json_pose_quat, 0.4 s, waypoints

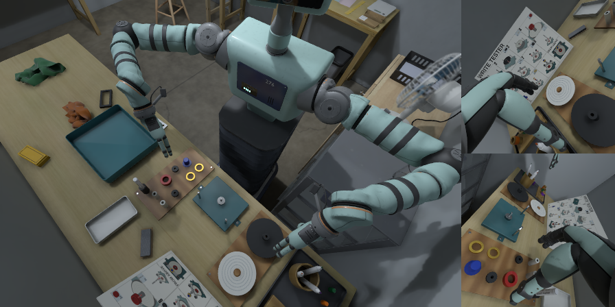R 420 -172 223, 0 0 -100, 44 90 0, 81, tips 13 -10 103, 18 89 104, 3 90 105. L 443 332 238, -2 -1 -100, -95 31 1, 81, tips 13 10 103, 18 -89 104, 3 -90 105. Base. Camera 609 209 850, -41 -24 -88, -58 81 5
{"right": {"position": [0.420, -0.172, 0.223], "rotation": [0.000, -0.228, -0.974, 0.000], "gripper": 0.081, "thumb": [0.013, -0.010, 0.103], "index": [0.018, 0.089, 0.104], "middle": [0.003, 0.090, 0.105]}, "left": {"position": [0.443, 0.332, 0.238], "rotation": [0.012, 0.585, -0.811, -0.001], "gripper": 0.081, "thumb": [0.013, 0.010, 0.103], "index": [0.018, -0.089, 0.104], "middle": [0.003, -0.090, 0.105]}, "base": [0.000, 0.000, 0.000]}

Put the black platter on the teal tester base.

{"right": {"position": [0.421, -0.172, 0.223]}, "left": {"position": [0.438, 0.295, 0.188], "rotation": [0.001, 0.516, -0.857, 0.001]}}
